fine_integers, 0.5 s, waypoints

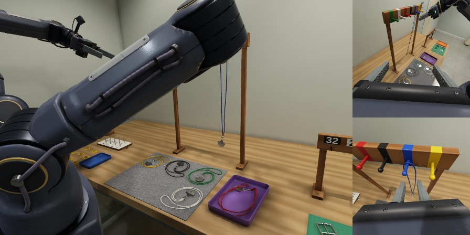R 681 -150 466, 71 34 -62, 43 -90 0, 28. L 423 230 488, 57 -67 -47, -75 -66 3, 110. Base. Camera 20 -593 444, 66 70 -26, 71 -70 -7
68106,-15000,46570,-25988,-5871,-12676,2828,42315,22977,48821,21645,-9553,12766,11000,0,0,0

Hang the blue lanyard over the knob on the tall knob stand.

62590,-16086,47275,-25979,-5876,-12699,2828,42299,23045,48817,21641,-9558,12779,11000,17,76,0
